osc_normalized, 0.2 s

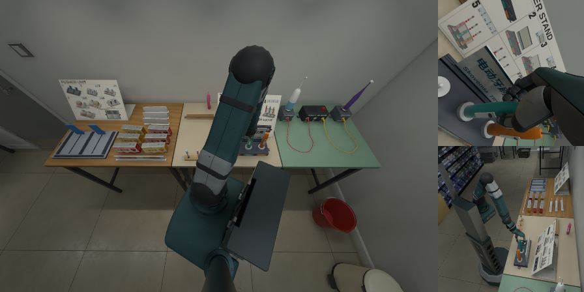R 28 -461 171, -31 -11 -94, 35 -94 -1, 22, tips 15 28 124, 24 64 125, 7 64 126. Base. Head -64 57. Camera -29 110 895, 24 -48 -84, -90 -44 0

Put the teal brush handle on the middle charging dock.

[0.000, 0.000, 0.000, 0.000, 0.000, 0.000, 0.87, 0.000, 0.000, 0.000, 0.000, 0.000, 0.000, 0.000, 0.000, 0.000, 0.000, 0.000, 0.000, 0.000, 0.000]
